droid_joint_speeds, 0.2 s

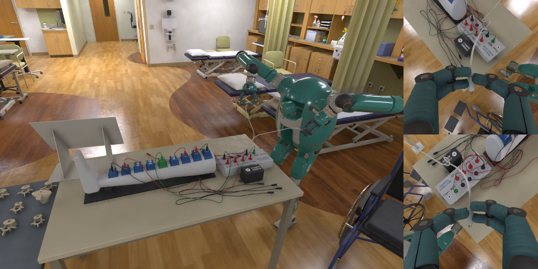R joints 123 73 -89 119 -75 63 -57, 439 -103 345, 32 28 -91, 64 -77 -1, 2, tips 0 -11 128, 12 8 130, -12 9 130. L joints 103 109 -81 117 -54 62 -118, 418 308 347, 34 -47 -82, -82 -58 -1, 2, tips 0 11 128, 12 -8 129, -12 -9 129. Torso joints 476. Base. Camera 1403 943 912, -45 -75 -49, -86 51 2

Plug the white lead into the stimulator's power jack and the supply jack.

[0.01, 0.02, 0.00, 0.02, 0.00, 0.00, 0.01, 1.00, 0.000, 0.000, 0.000, 0.000, 0.000, 0.000, 0.000, 0.000, 0.000, 0.01, 0.01, 0.01, 0.02, 0.00, 0.00, 0.01, 1.00, 0.000, 0.000, 0.000, 0.000, 0.000, 0.000, 0.000, 0.000, 0.000, 0.000, 0.073, 0.139, -0.10]
